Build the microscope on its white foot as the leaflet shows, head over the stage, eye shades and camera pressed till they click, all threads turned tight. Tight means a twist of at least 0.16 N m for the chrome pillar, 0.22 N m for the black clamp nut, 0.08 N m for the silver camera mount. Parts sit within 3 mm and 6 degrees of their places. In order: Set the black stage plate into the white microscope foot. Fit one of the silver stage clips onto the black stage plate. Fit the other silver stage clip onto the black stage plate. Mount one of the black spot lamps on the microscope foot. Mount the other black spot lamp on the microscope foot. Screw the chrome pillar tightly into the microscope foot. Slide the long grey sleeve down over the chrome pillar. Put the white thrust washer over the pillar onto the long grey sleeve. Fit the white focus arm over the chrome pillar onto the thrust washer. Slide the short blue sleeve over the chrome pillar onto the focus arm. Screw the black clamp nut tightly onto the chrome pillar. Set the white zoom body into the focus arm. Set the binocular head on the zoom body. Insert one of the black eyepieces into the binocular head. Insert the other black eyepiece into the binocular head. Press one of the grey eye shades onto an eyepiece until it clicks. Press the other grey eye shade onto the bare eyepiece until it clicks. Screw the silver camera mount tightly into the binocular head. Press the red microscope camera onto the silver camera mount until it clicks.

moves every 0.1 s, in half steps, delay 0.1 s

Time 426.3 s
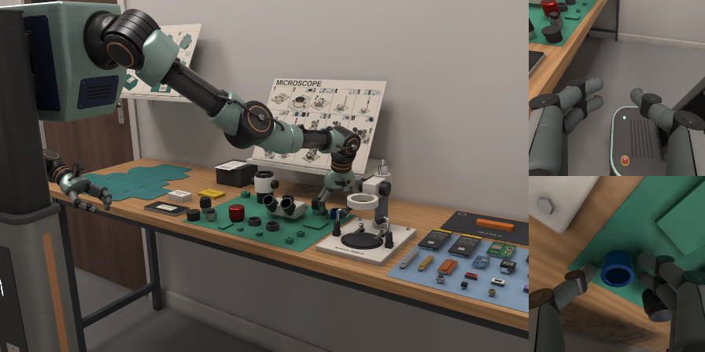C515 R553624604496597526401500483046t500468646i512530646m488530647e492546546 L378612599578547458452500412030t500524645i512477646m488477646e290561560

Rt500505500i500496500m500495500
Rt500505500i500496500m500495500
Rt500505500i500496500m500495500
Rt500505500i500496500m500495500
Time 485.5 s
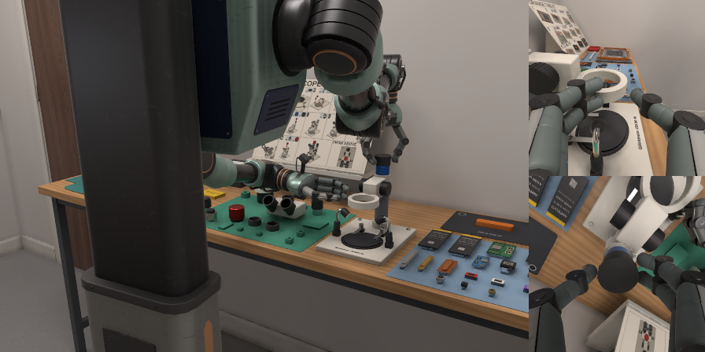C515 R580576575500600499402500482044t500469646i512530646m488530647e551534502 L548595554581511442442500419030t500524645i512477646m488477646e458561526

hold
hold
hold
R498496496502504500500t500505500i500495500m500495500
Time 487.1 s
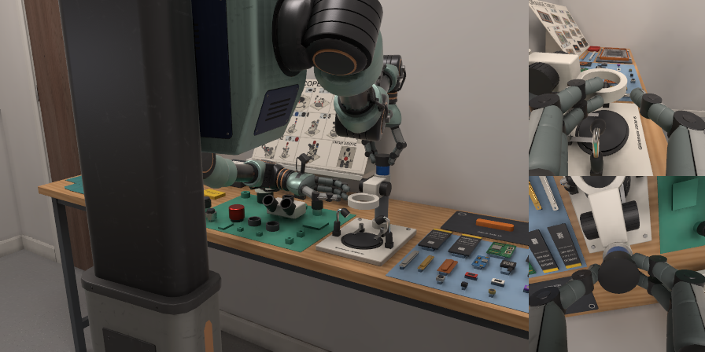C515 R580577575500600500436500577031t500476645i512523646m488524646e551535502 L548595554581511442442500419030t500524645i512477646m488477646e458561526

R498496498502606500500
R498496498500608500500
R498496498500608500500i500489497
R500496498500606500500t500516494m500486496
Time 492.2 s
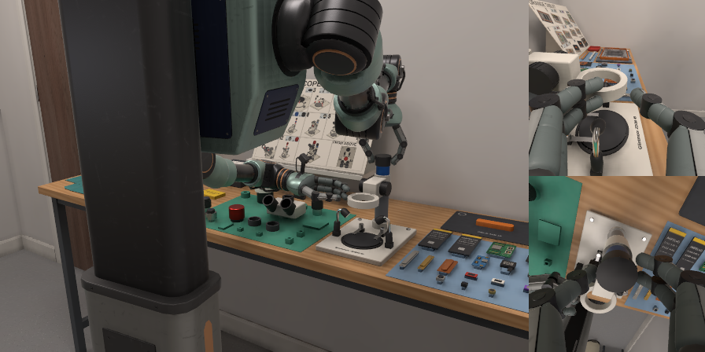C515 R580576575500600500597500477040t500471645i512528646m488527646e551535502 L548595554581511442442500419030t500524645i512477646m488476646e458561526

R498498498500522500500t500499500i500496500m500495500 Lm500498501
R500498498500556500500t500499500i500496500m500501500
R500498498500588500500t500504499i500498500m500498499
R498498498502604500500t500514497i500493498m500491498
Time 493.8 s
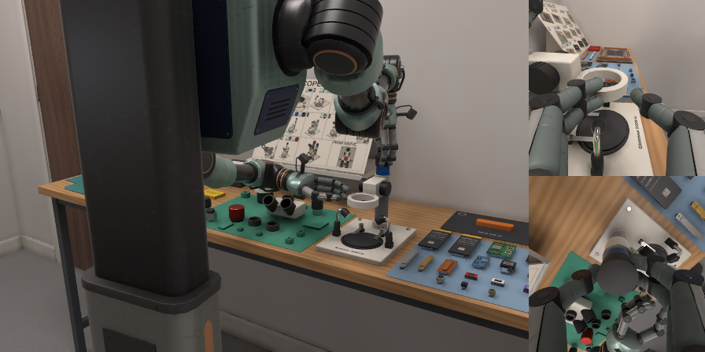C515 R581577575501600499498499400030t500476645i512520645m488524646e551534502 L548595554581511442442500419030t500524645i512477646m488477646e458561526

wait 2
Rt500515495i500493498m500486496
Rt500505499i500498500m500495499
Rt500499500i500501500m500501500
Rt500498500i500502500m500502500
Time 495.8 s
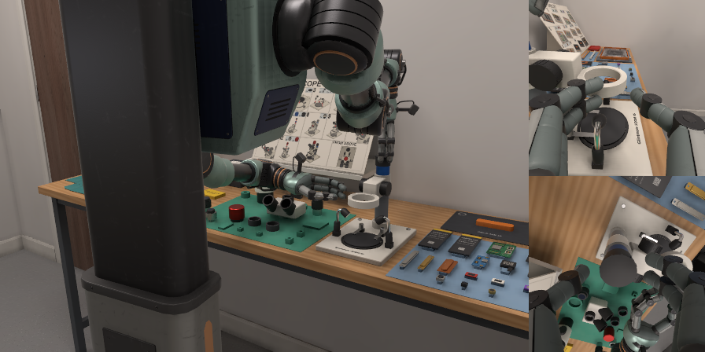C515 R581572576500600500487500401066t500458646i512541646m488541647e552532503 L545594556581511442442500419031t500524645i512477646m488475647e456562527

R514480497500440500500 L415508484505498507500m500502499
R513488493500434500500t500499500 L418512456507496509500
R513492493500432500500 L421518438507496511500
R511492493502430500500 L422520430507496511500
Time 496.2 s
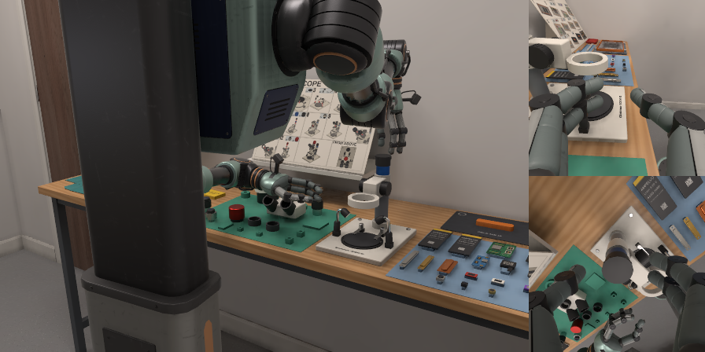C515 R584567576501600500526500403071t500455645i512544646m488544646e554530504 L529596554581516444443500418030t500524645i512477646m488477647e443569518

R509494495502432500500 L426520431507498511500
R509496495500432500500 L426520431507498511500
R511496495500432500500 L428520433507496511500
R513496495500432500500 L426522431507496511500
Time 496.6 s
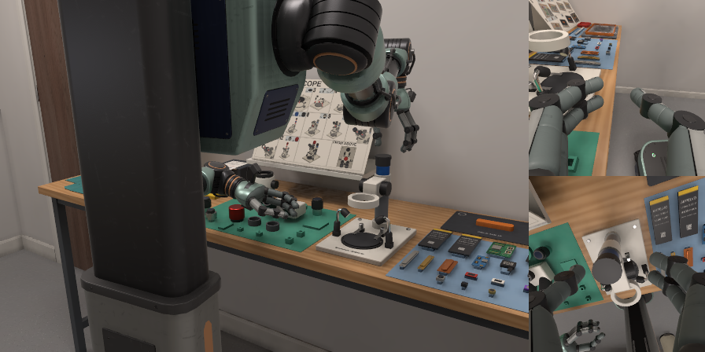C515 R586566575500600501570501428072t500455645i512544646m488544646e556529504 L512601540581526447445500416030t500524645i512477646m488477646e428575501

R513496495500432500500 L424522431507496511500
R511496495500430498500 L424522431507496511500
R511496493500432498500 L426522431505496511500
R511498495500432498500 L426522431505498511500
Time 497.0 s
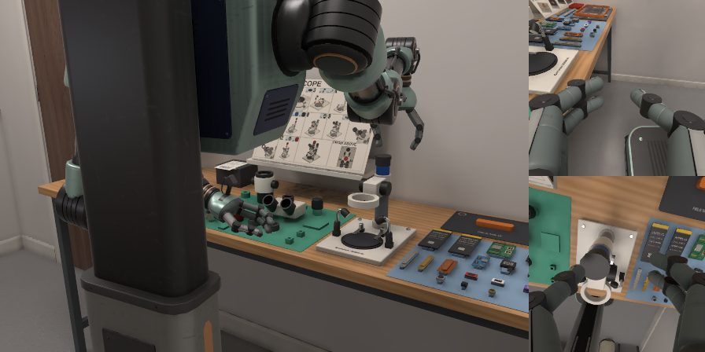C515 R589566574500600501595500470072t500455645i512544646m488544646e558528504 L497606526580536452449500414030t500524645i512477646m488477646e411573485

R513496495502432500500 L430520433507498511500
R515498495502430498500 L432520435507496511500
R515496493502432498500 L447516449505496509500
R513498493500432498500 L461510464
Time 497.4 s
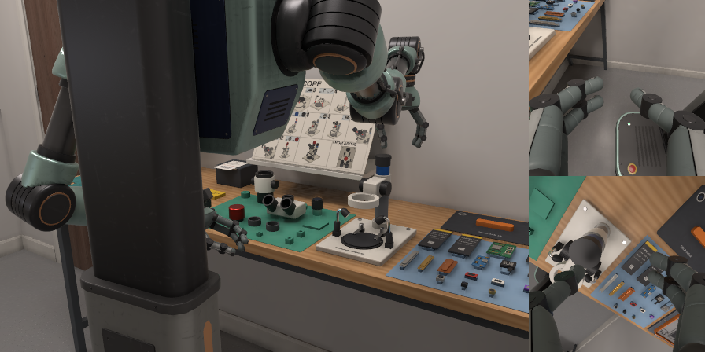C515 R591566574500600501598500520072t500455645i512544646m488544646e559528503 L482611512578544456451500413030t500524645i512477646m488477646e394566473

R515496493502432498500 L482504482502500502500
R517498494502432498500
R519498490500432498500
R519496488500432500500 L500498498
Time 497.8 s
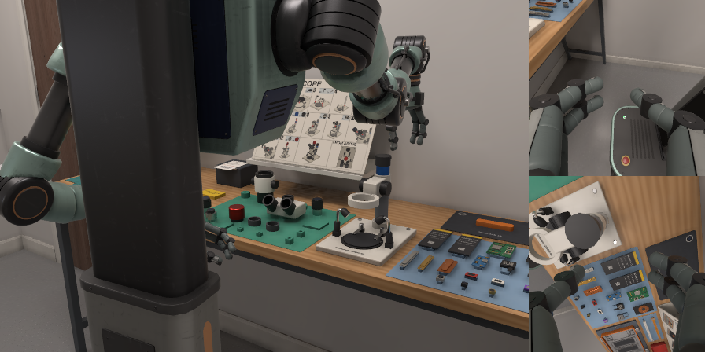C515 R594565573501600503577498564072t500455645i512544646m488544646e561529502 L476612507578547458452500412030t500524645i512477646m488477646e388562469

R519494486500432500500
R519496486500434498500
R520496484500432498500
R520496484500432500500
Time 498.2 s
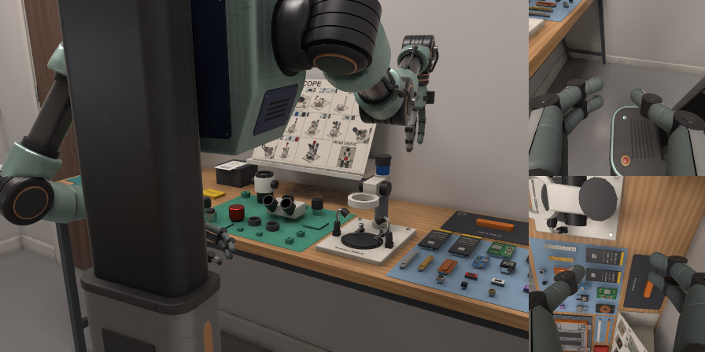C515 R599565571500600503537497593072t500455645i512544646m488544646e564528501 L477612507577547457452500412030t500524645i512477646m488477646e388562469

R522496484500434500500
R524496482500434498500
R522496482500434498500
R522496482500434498500
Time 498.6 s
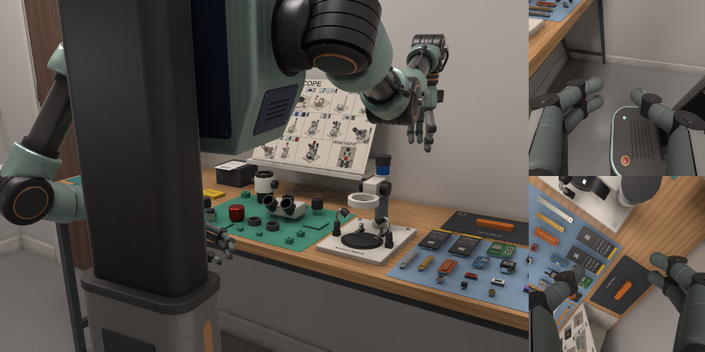C515 R603565568499600503489497599072t500455645i512544646m488544646e567528499 L477612507577547457452500412030t500524645i512477646m488477646e388562469

R524494480500434498500
R524494480500434498500
R522496480502438498500
R522496482502442498500
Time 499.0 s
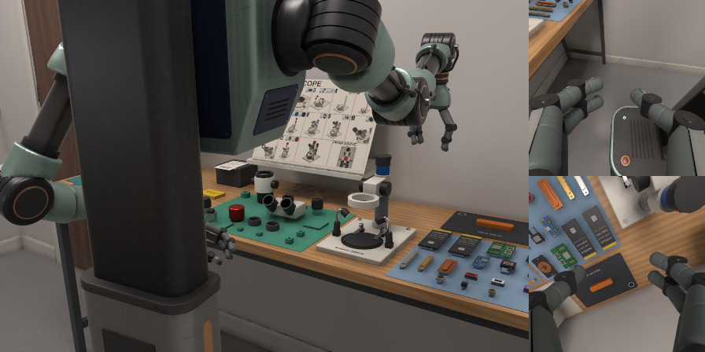C515 R608564564499600502445497583072t500455645i512544646m488544646e570529497 L477612507577547457452500412030t500524645i512477646m488477646e388562469

R515496485500456500500
R509496491500472500500
R505498494500486500500
hold
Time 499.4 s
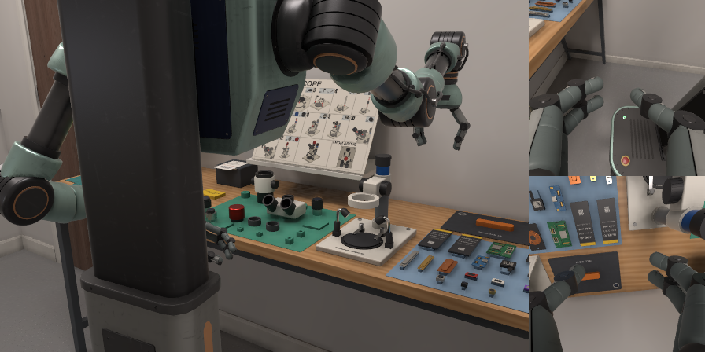C515 R612564561498600503420497561072t500455645i512544646m488544646e572529496 L477612507577547457452500412030t500524645i512477646m488477646e388562469

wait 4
L498500498
hold
hold
L500500500
hold
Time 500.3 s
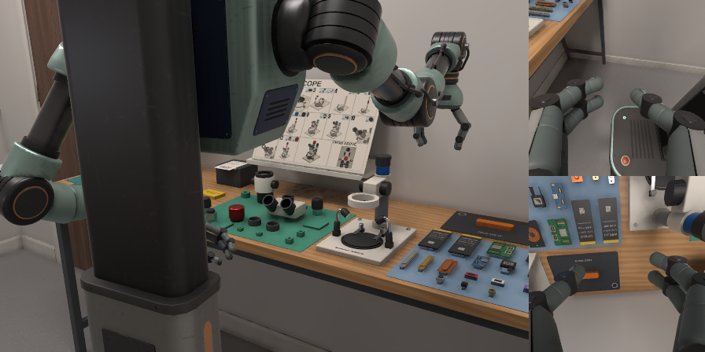C515 R612564561498600503420497559072t500455645i512544646m488544646e572529495 L476613507577547457452500412030t500524645i512477646m488477646e388562469

hold
B501504500
B502510500
B503518500
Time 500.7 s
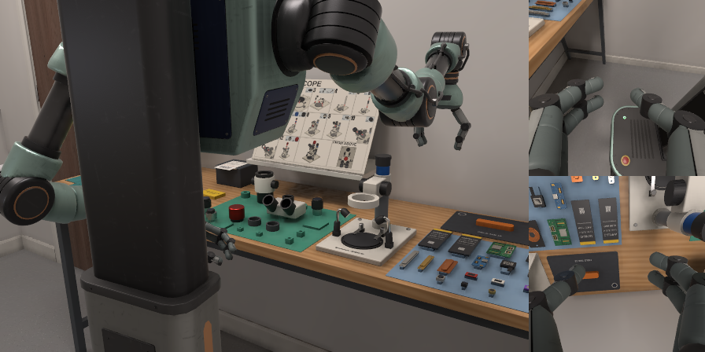C515 R612564561498600503420497559072t500455645i512544646m488544646e572529496 L476613508577547457452500412030t500524645i512477646m488477646e388562470

B504526500
B505534500
B506539499
B507546499
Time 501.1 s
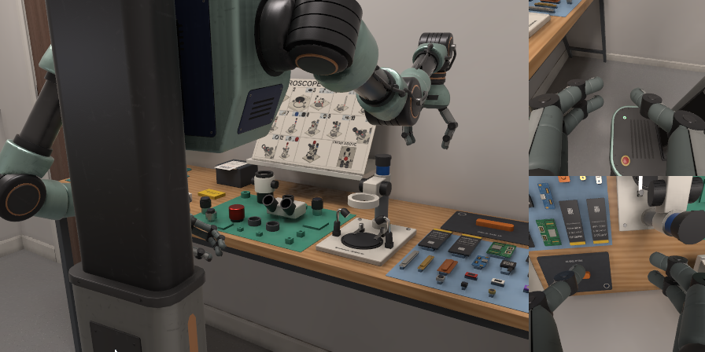C515 R604564568498600503420497559072t500455645i512544646m488544646e564529502 L469613514577547457452500412030t500524645i512477646m488477646e380562476

L498498498 B508552500
B509556500
B510560500
B511565499
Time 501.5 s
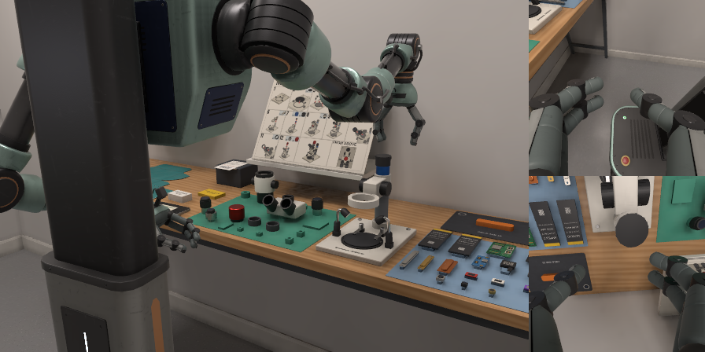C515 R587564581498600503420497559072t500455645i512544646m488544646e547529515 L451613527577547457452500413030t500524645i512477646m488477646e363562489

B511567500
B512571500
B512572500
B512574499
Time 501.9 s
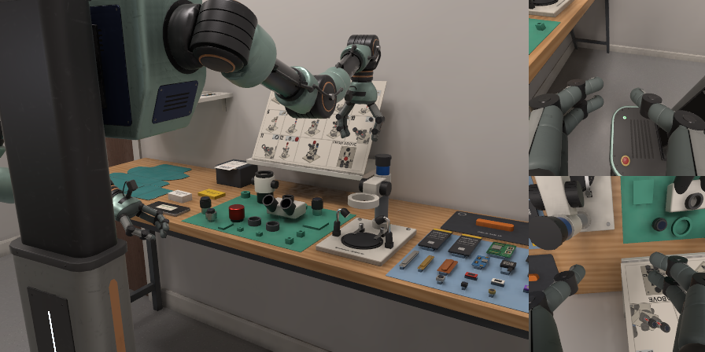C515 R565564598498600503420497559072t500455645i512544646m488544646e525529533 L429613545577547457451500413030t500524645i512477646m488477646e341562507

B511574499
B511572499
B511569500
B512569500
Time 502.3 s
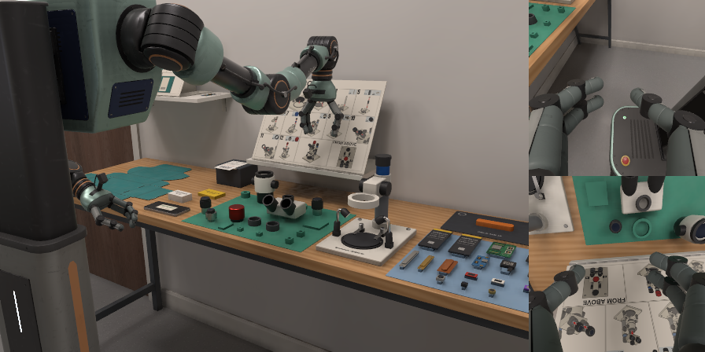C515 R540564618498600503420497560072t500455645i512544646m488544646e500529551 L404613564577547457451500413030t500524645i512477646m488477646e316562526

B511565500
B510562499
B509557499
B508551500
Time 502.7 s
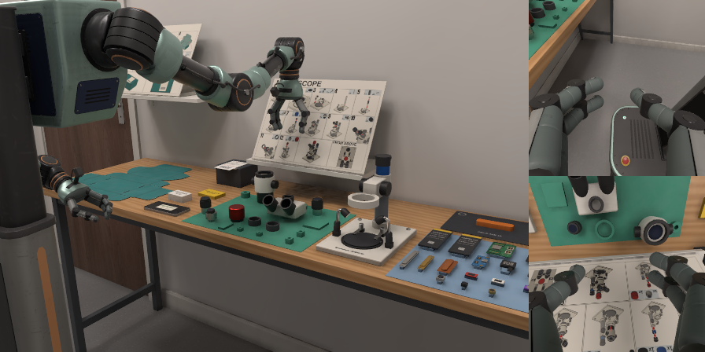C515 R518564635498600503420497560072t500455645i512544646m488544646e478529569 L382613582577547457451500413030t500524645i512477646m488477646e293562544

B507546500
B506539500
B506534500
B505527500
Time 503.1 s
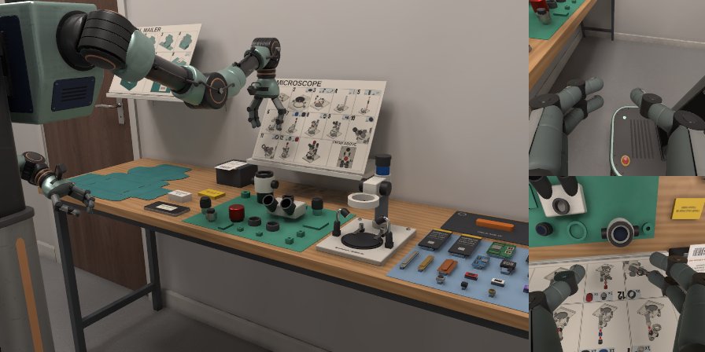C515 R502564647498600503420497560072t500455645i512544646m488544646e462529581 L366613594577547457451500413030t500524645i512477646m488477646e277562556

B503519500
B502511500
R503498492
hold
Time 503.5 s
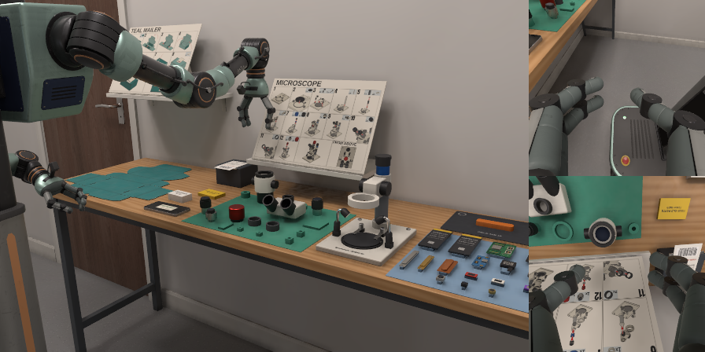C515 R494564653498600503420497560072t500455645i512544646m488544646e455529587 L358613600577546457451500413030t500524645i512477646m488477646e270562562

hold
hold
hold
R496500500
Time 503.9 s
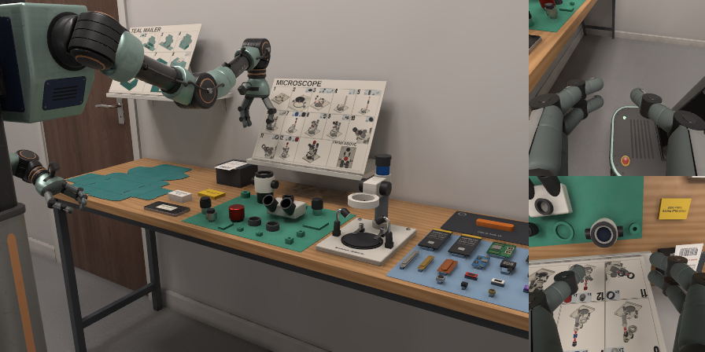C515 R495564652498600503420497560072t500455645i512544646m488544646e455529587 L359613599577547457451500413030t500524645i512477646m488477646e271562562

R501518494
R505540488
R509556485498500498500
R509562485
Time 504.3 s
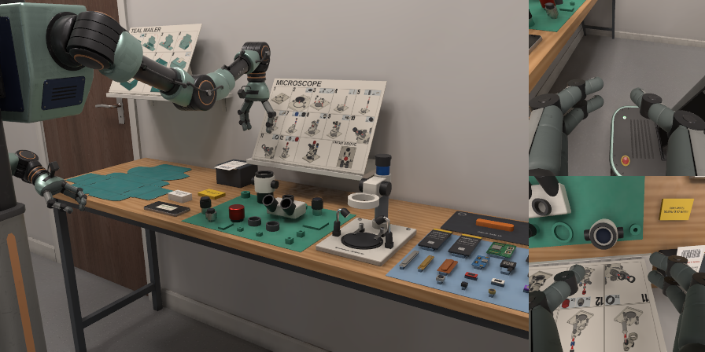C515 R495568652498600503420497560072t500455645i512544646m488544646e455531586 L359613600577547457451500413030t500524645i512477646m488477646e270562562

R509566485
R509566487498500500500
R509562487
R507564485498498498500
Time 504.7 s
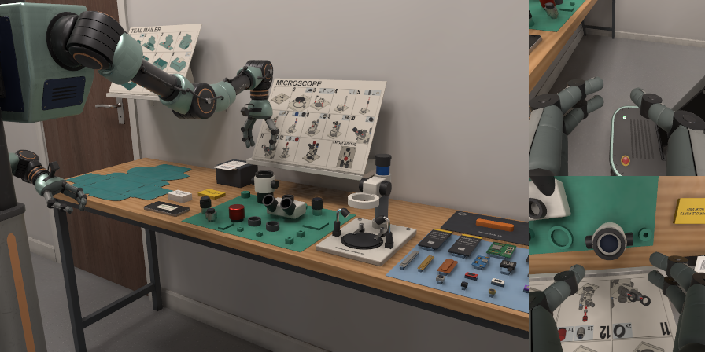C515 R497582649499600501420498560072t500455645i512544646m488544646e454536583 L359613600577547457451500413030t500524645i512477646m488477646e270562562

R507556487
R505542490500500498500
R503522494
hold
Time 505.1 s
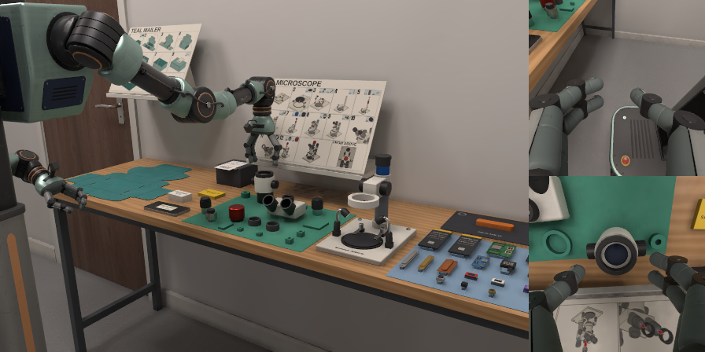C515 R499594647500600500419500559072t500455645i512544646m488544646e454538581 L359613600577547457451500413030t500524645i512477646m488477646e270562562

hold
hold
R498498498
R498500498
R498514498500498500500
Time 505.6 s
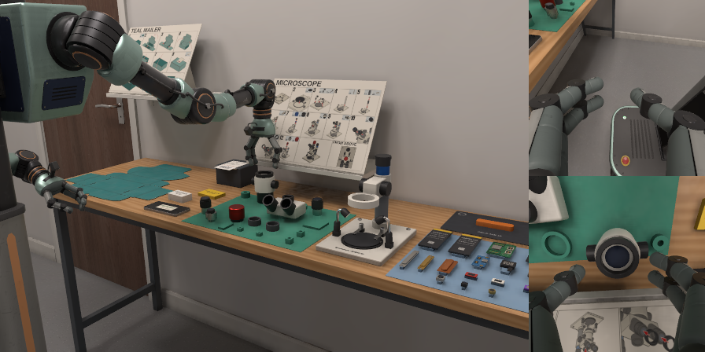C515 R499595647500600500420500559072t500455645i512544646m488544646e454539581 L359613600577547457451500413030t500524645i512477646m488477646e270562562

R498530498
R500536500
R500532500
R498516498
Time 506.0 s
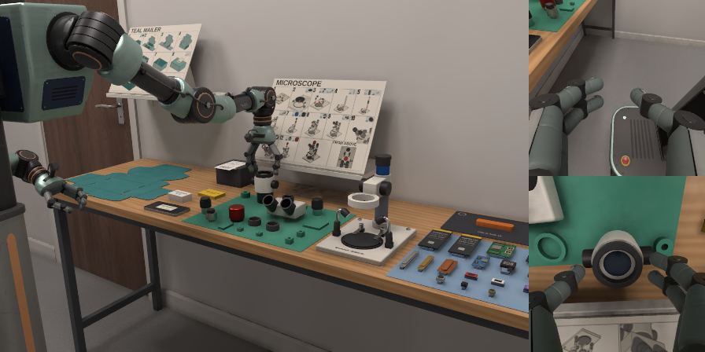C515 R499601647500600500419500559072t500455645i512544646m488544646e454538581 L359613600577547457451500413030t500524645i512477646m488477646e270562562

hold
hold
R500498498
hold
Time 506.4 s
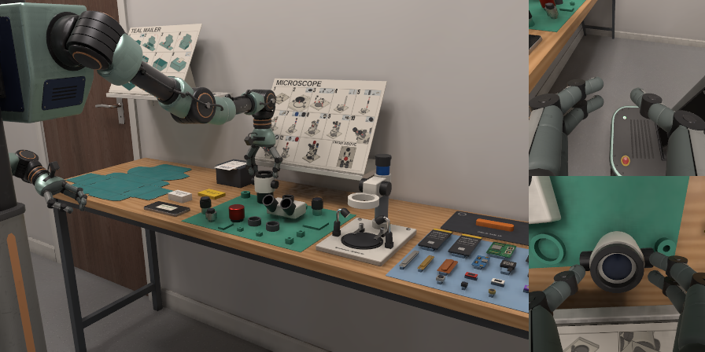C515 R499603647500600500419500559072t500455645i512544646m488544646e454538581 L359613600577547457451500413030t500524645i512477646m488477646e270562562

hold
R498498498
hold
Rt500505500i500495500m500495500
hold
Rt500505500i500495500m500495500
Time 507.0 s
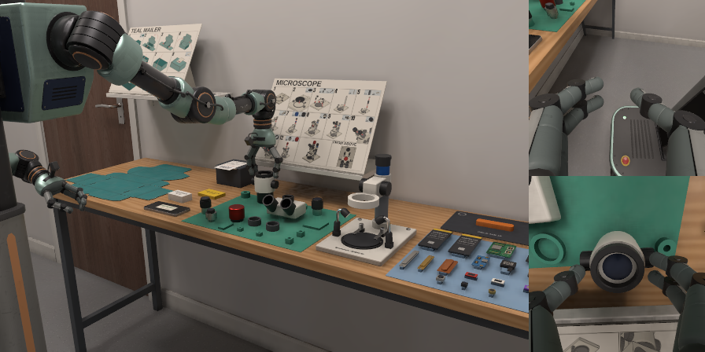C515 R499603647500600500419500559071t500456645i512543646m488543646e454538582 L359613600577547457451500413030t500524645i512477646m488477646e270562562

Rt500505500i500495500m500495500
Rt500505500i500495500m500495500
Rt500505500i500495500m500495500
Rt500501500i500495500m500495500
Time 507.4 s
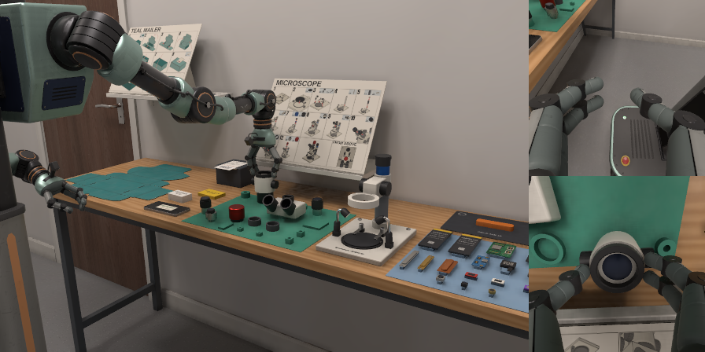C515 R499603647500600500419500559058t500462646i512537646m488537646e454538582 L359613600577547457451500413030t500524645i512477646m488477646e270562562

Rt500499500i500495500m500495500
Rm500499500
Rt500509499i500496500m500495500
Rt500525494i500485497m500484497
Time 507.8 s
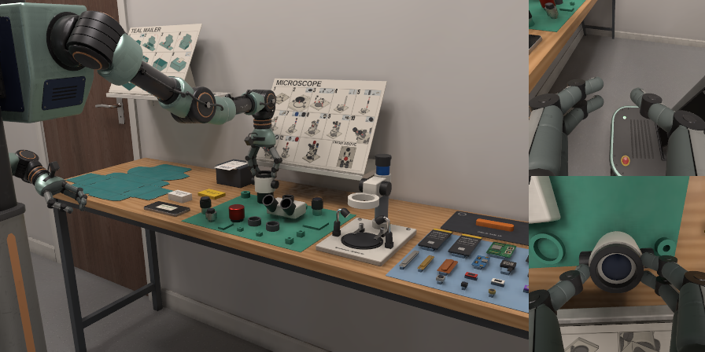C515 R499603647500600500419500559055t500461646i512533646m488534647e454538582 L359613600577547457451500413030t500524645i512477646m488477646e270562562

Rt500538487i500475493m500473492
Rt500539484i500471491m500470490
Rt500539484i500469490m500468489
hold
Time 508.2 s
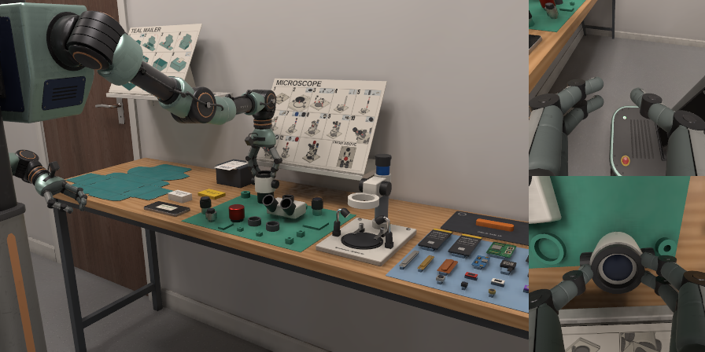C515 R500603647500600500419500559050t500466645i512533646m488533647e454538582 L359613600577547457451500413030t500524645i512477646m488477646e270562562

hold
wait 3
R498498500
hold
hold
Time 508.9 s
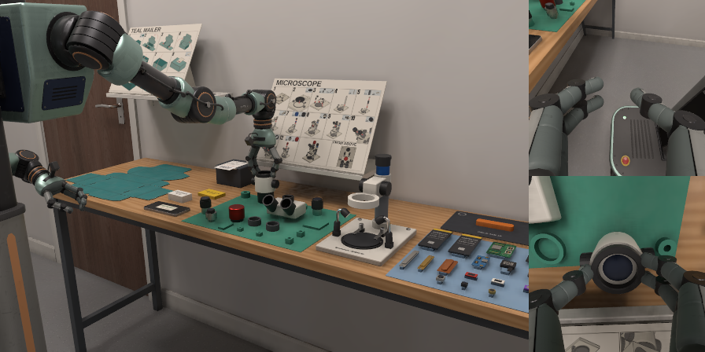C515 R500603647500600500419500559050t500466645i512533646m488533647e454538582 L359613600577547457451500413030t500524645i512477646m488477646e270562562

R500476496
R503454488
R521434468
R536426441
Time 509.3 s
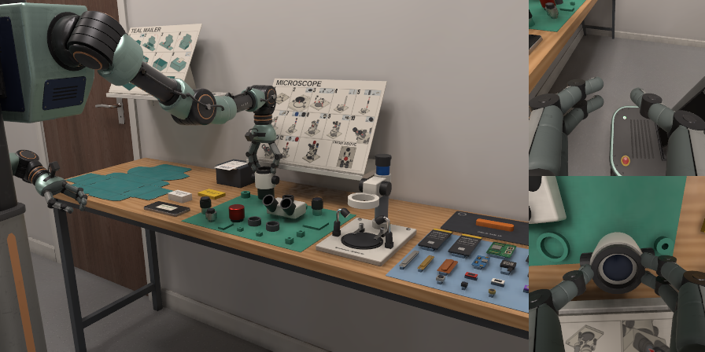C515 R500598646500600500419500559050t500466645i512533646m488533647e454539581 L359613600577547457451500413030t500524645i512477646m488477646e270562562

R550434420
R554448413
R557454409
R557454409
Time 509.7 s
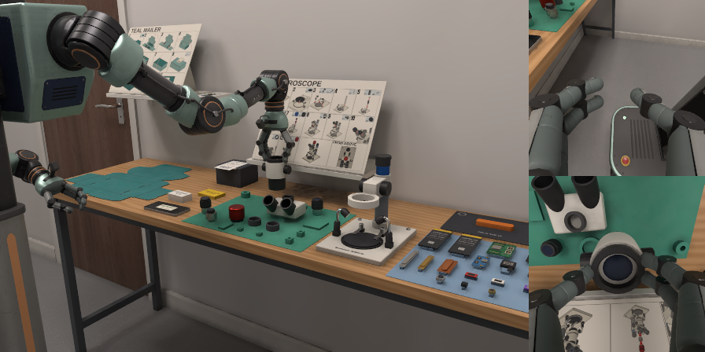C515 R511586630500600500419500559050t500466645i512533646m488533647e461544570 L359613599577547457451500413030t500524645i512477646m488477646e270562562

R557456409
R557456409
R555454411
R557454409500502500500
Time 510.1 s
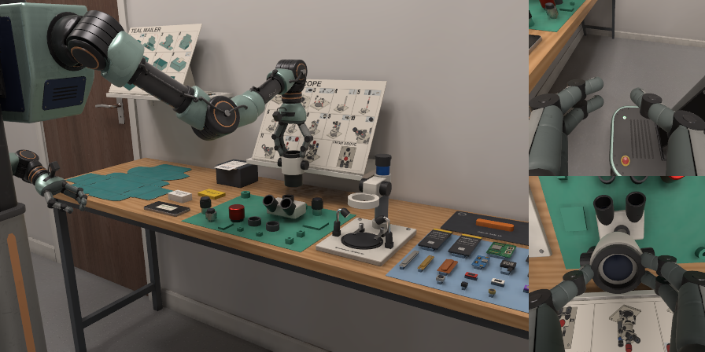C515 R523578611500600500419500559050t500466645i512533646m488533647e471543556 L359613600577547457451500413030t500524645i512477646m488477646e270562562

R555456409
R555454409
R553454411
R555454409500500500500
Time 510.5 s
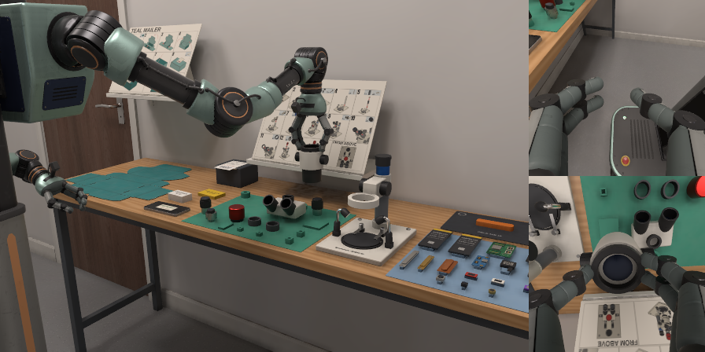C515 R535569592500600501419499559050t500466645i512533646m488533647e480538542 L359613600577547457451500413030t500524645i512477646m488477646e270562562

R555456411
R554454413
R555452411
R553454413500502500500
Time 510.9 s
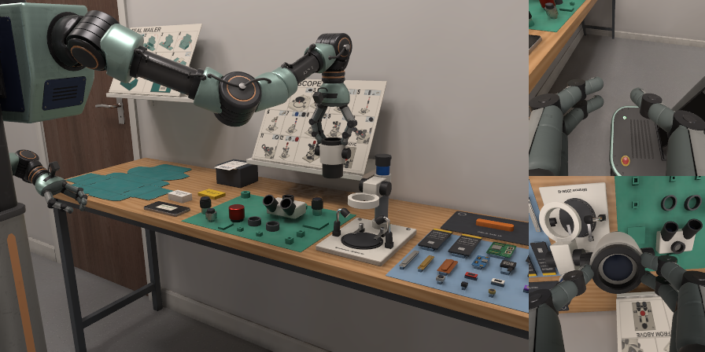C515 R548561573499600501419499559050t500466645i512533646m488533647e486529530 L359613599577547457451500413030t500524645i512477646m488477646e270562562

R553458411
R553466413
R543496428
R529528449
